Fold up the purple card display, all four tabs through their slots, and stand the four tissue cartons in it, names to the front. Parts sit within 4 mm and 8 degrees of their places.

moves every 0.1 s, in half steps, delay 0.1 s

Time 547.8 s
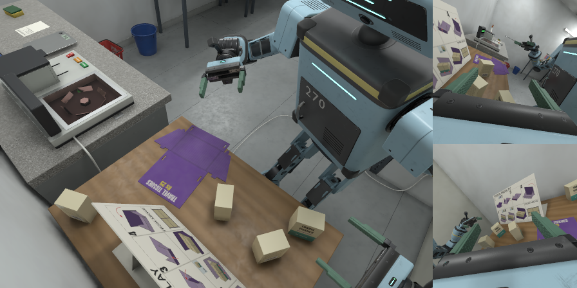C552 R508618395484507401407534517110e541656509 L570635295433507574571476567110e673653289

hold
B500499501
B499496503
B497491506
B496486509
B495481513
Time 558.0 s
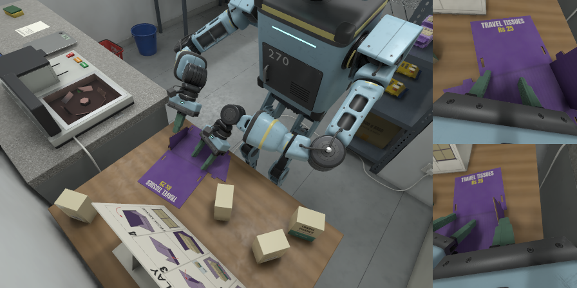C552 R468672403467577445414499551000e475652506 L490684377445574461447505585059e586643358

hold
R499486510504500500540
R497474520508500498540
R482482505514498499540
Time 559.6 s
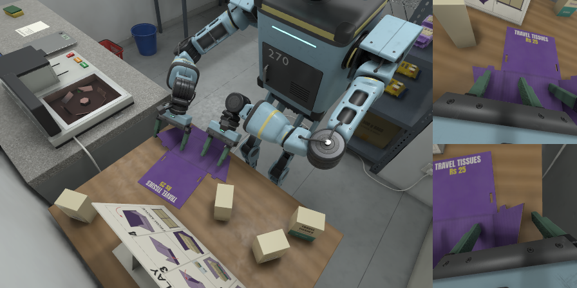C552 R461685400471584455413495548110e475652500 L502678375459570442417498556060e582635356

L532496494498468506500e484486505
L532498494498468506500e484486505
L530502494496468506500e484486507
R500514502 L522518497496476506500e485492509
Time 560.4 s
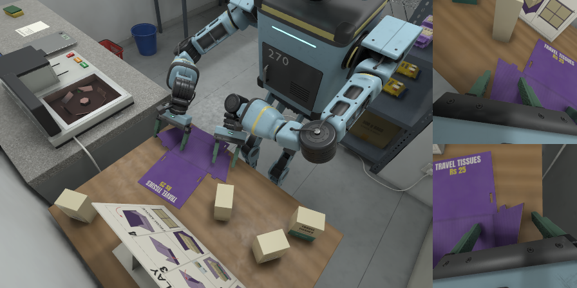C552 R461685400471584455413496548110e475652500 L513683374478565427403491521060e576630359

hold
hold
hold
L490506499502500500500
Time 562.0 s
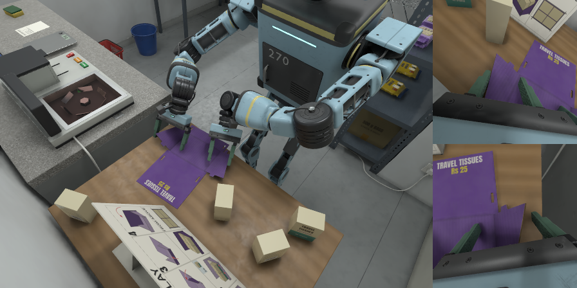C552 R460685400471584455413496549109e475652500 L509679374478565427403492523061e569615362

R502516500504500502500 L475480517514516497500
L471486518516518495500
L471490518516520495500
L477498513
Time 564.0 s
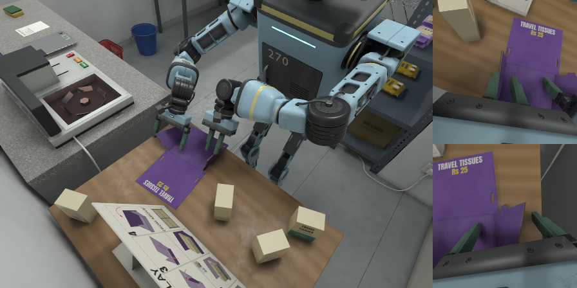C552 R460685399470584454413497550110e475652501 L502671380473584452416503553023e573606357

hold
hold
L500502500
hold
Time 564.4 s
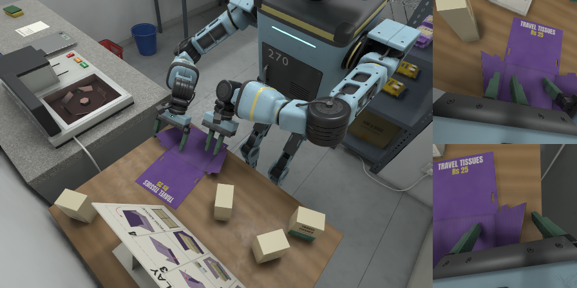C552 R460685399470584454413496549110e475652500 L502671380473584453416503554023e573606356

L500500500500500502537
L504488496498496504500
L508478494496492506500
L513484491494488508500
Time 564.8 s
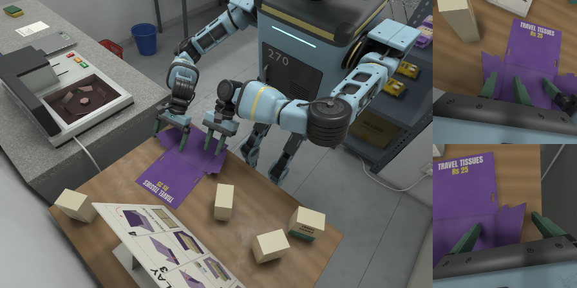C552 R460685399470584454413496549110e475652500 L503670379472583452415502553041e573606356

L517496487491484511500
L519502485491482513500
L521504487491484511500
L519508487489484511500
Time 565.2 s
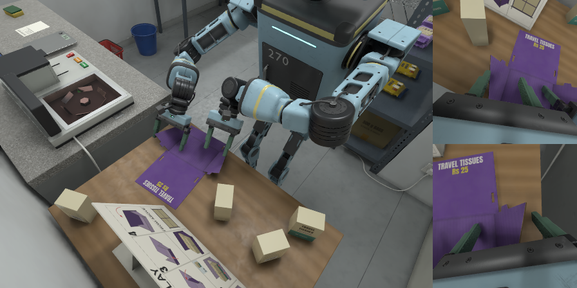C552 R460685399470584454413496549110e475652500 L506667377471577444410497543060e574605355

L517512487489484509500
L517514487489486509500
L517514489489486509500e496508506
L517514491492488507500e494502508
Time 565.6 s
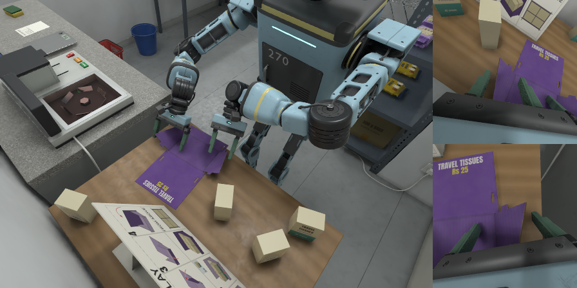C552 R460685399470584454413496550110e475652500 L510669374472571435406493533060e574608355

L512510493492490506500e494498508
L506508494496494504500e496498506
hold
hold
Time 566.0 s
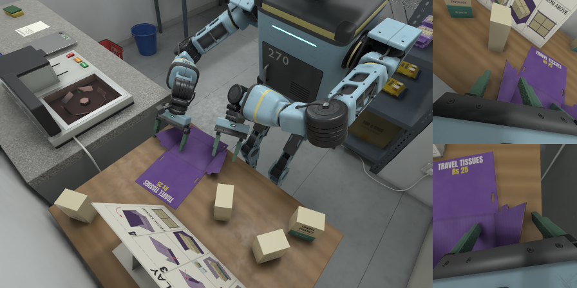C552 R460685399470584454413496550110e475652501 L513671373474565429404490526060e573608357

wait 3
L500502498
hold
hold
L498504500
R500512500 L484510507502504498500
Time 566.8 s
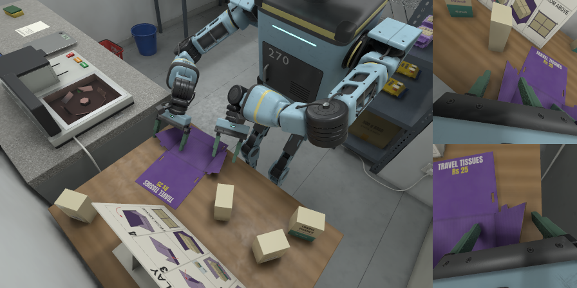C552 R460685399470584454413496550110e475652501 L513672372474566429404490526060e573608357

R500520500 L469518512504508498500
L471526510502508498500
R498520502 L482530503
L486524499
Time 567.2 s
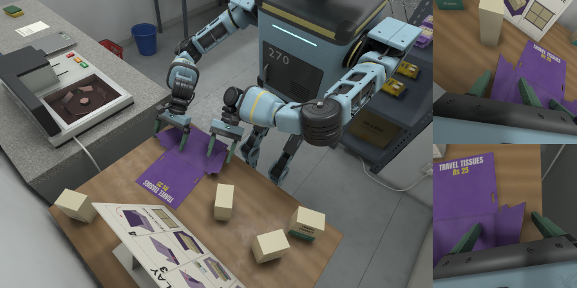C552 R460685399471583453413498550110e476652501 L508676374472567431405491530060e571610359

L484514501
L486510501
L488508499
L490504499502502500500
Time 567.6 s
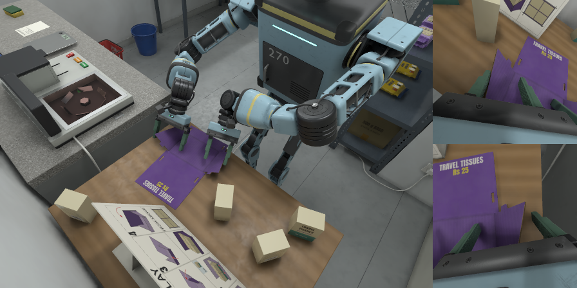C552 R460685399471583452413498549110e475652501 L506679375472567431405491530061e570612361

L492500502
L490496503504504500500
L486492505508506498500
L486490505508508496500
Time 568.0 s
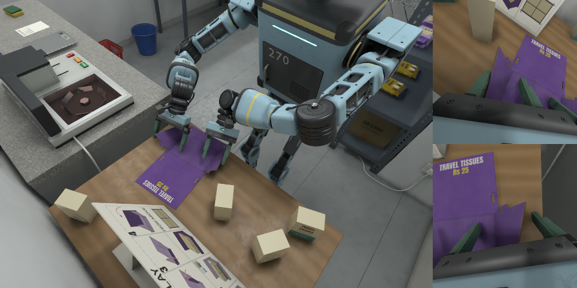C552 R460685399471583452413498549110e475652501 L504678375470569433406490532060e569612361

L488490505506510496500
L488490507506510496500
L490490505506508496500
L492496504504506496500
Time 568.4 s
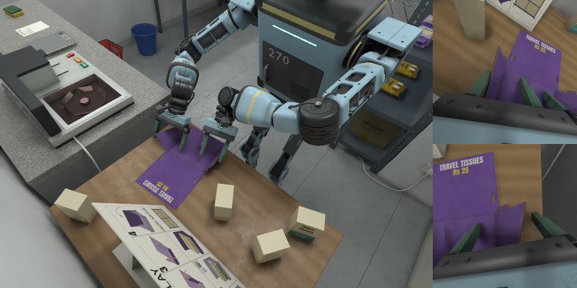C552 R460685399471583452413498549110e475652501 L501676377468573439408491538060e570610360

L496500500
hold
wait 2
L488504507508510494500
L481506515515520487460
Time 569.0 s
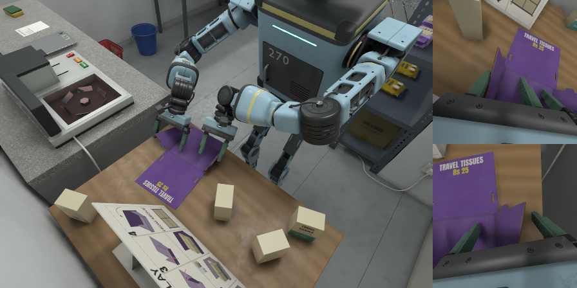C552 R460685399471583452413498549110e475652501 L501676377468574441409492540060e570610360

L496512508515526481460
L514518495515526479460
L515528489513516485472e519500481
L502536492508506493500
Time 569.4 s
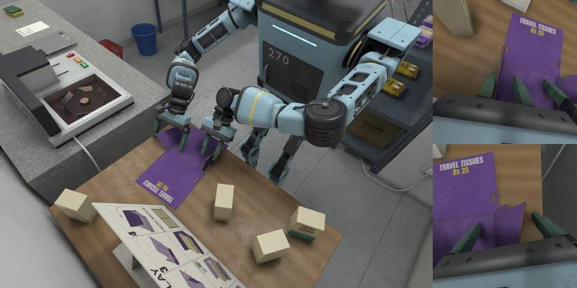C552 R460685399471583452413498549110e475652501 L501678379469583455416498554029e573609357

L494538496504500496500
L494534496
L496524498
L498516498
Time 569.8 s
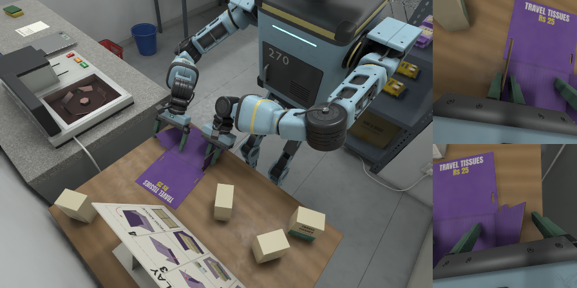C552 R460685399471583452413498549110e475652501 L501685378471586459417499556016e574612357

L498516498502500500485
L498516498502500498500
L502516496
hold
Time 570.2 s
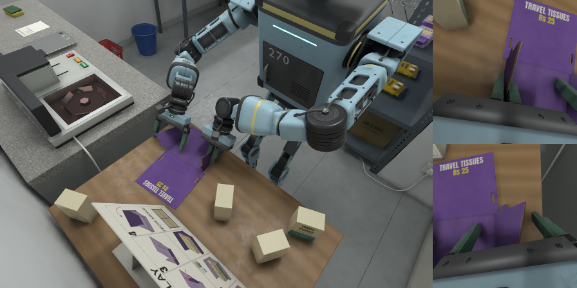C552 R460685399471583452413498550110e475652501 L501685378470586459417498556002e574612356

hold
hold
R507498512
R515476525
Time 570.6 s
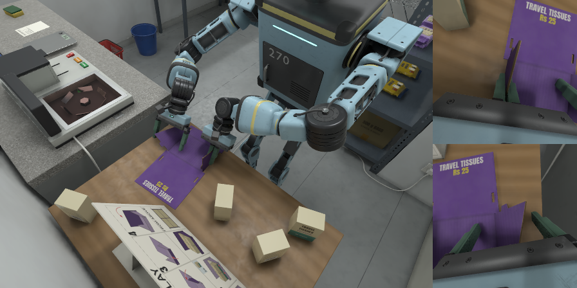C552 R460685399471583452413498550110e475652501 L501685378471586459417499556002e574612357

R520446535
R526430542502498502460
R544448537498488502460
R560472528494476502460
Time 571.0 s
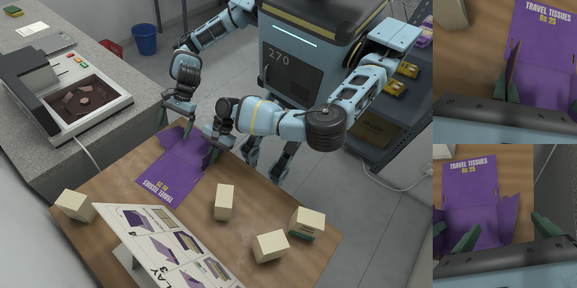C552 R466674408470583453413496548100e473649506 L501685378471586459417499556002e574612356

R569494516490468501460 L498512498506500494500
R572508510490466501460 L498508498511500491500
R572514508490466501460 L498504498517500489500
R572514506488466501460 L500504498519500487500
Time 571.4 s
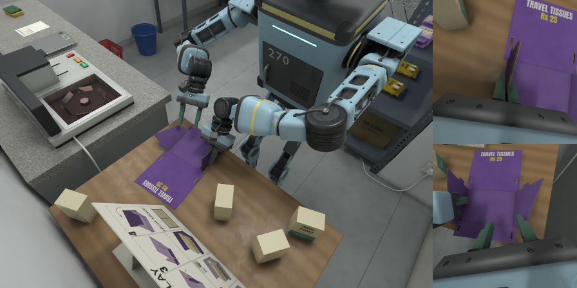C552 R481673411481579442404496527043e474650514 L500685378473588462417499556002e574612356

R574514506488466499464 L500504498519502487500
R575514511488466497500 L500504498517502489500
R575514511488466497500 L500506500
R574516508488466497500 L500508500
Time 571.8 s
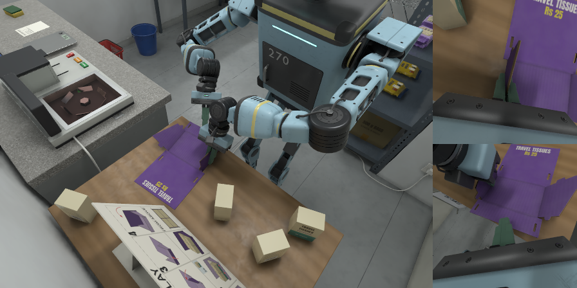C552 R497675413497573432400498502000e476652521 L500683377479594472417498556002e575611355

R566528498490472497500
R555538487494482498500
R539542480498492498500e515524485
R523538481
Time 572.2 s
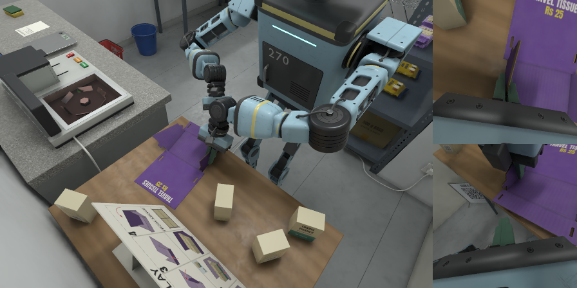C552 R511681412510569428401499485000e479655524 L500683377479594472417498556002e575611355

R509524489
R502510496
hold
hold
hold
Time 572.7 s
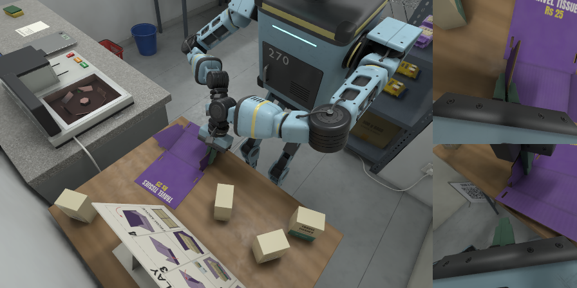C552 R513685410510569428401499485000e481658521 L500683377479594472417498556002e575611355

hold
R498502500
R496502500
hold
R498502498
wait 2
R493502490
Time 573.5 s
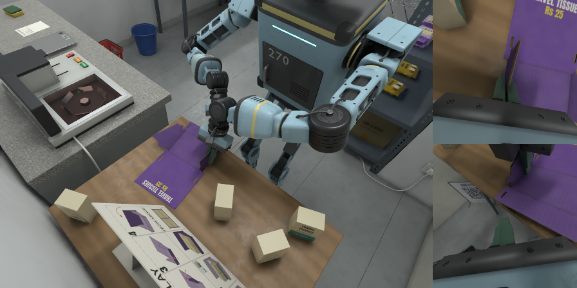C552 R513686410510569428401499485000e481658521 L500683377479594472417498556002e575611355

R485502481
R485500479
R489500483 L502510500502500498500
R493502492 L502512500496500502500
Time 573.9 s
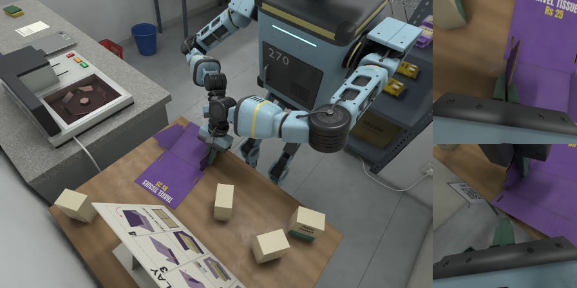C552 R511686407510569428401499485000e481658519 L500683377479594472417498556002e575611355

L502516500492500506500
R498500498 L502518500490500505500
R498500496498500500500 L502520502488500507500e492502506
R496498494 L502522502490500507500
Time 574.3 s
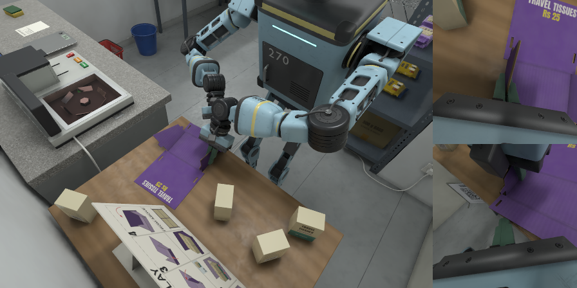C552 R510686406510569429401499485000e481658518 L500684377475590465417498556002e575612356

R496496494494498500500 L502522502492500506500
R494490492490498499500
R493488490486500497500
R489484483484500497500
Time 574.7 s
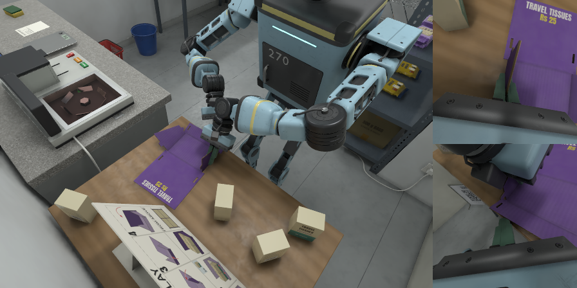C552 R509686405511566426401499484000e481658519 L500685377470586459417498556002e574612356

R487482479482500497500
R483484475482502497500
R482490473486502499500
R481496475
